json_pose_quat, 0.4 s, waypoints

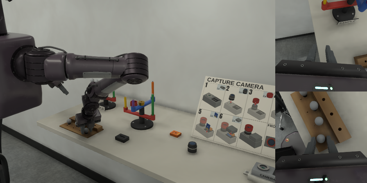R 368 -59 877, 20 46 -87, 92 -40 0, 31. L 524 285 964, 51 -15 -85, -28 -96 0, 25. Base. Camera -416 -997 1483, 74 58 -33, 61 -79 -3
{"right": {"position": [0.368, -0.059, 0.877], "rotation": [0.140, -0.807, -0.531, -0.216], "gripper": 0.031}, "left": {"position": [0.524, 0.285, 0.964], "rotation": [0.041, 0.951, -0.136, 0.273], "gripper": 0.025}, "base": [0.000, 0.000, 0.000]}

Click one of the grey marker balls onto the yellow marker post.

{"right": {"gripper": 0.000}}
